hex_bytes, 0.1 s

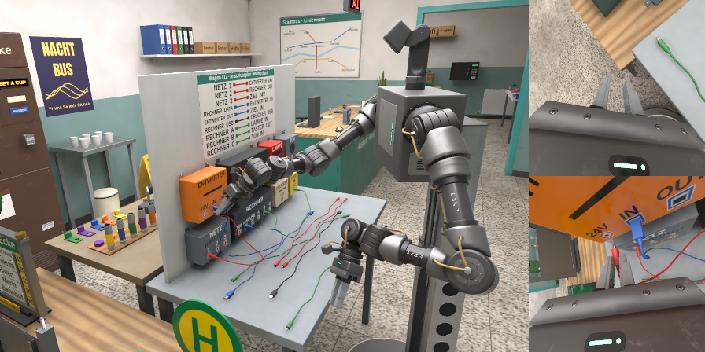R -173 528 1182, -69 73 2, 45 40 80, 11. L 186 668 846, -36 82 -44, -20 40 90, 24. Base. Camera 1622, -1 32 95, 100 3 0

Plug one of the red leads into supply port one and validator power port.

81D7E983F81A7FD7F7FFF800800800800800800C7E800800800
